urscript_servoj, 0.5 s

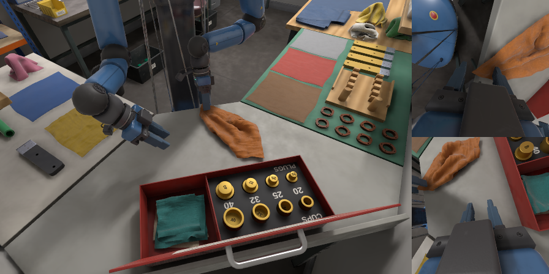R joints -4 17 94 41 -104 -75, 525 -44 118, -2 64 -77, 100 3 0, 32. L joints -51 -30 127 -17 -88 150, 260 96 10, 32 6 -95, 93 17 33, 62. Torso joints 667. Base. Camera 947 58 625, -64 4 -77, 8 100 -2
servoj([-0.0635, 0.2897, 1.6352, 0.7240, -1.8154, -1.3171]) # right
rq_move(168) # right
servoj([-0.8884, -0.5199, 2.2200, -0.2906, -1.5373, 2.6213]) # left
rq_move(88) # left
set_torso([0.667])
set_base([0.000, 0.000, 0.0000])

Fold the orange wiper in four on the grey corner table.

servoj([-0.8404, -0.5052, 2.2493, -0.2814, -1.5661, 2.5636]) # left
rq_move(161) # left
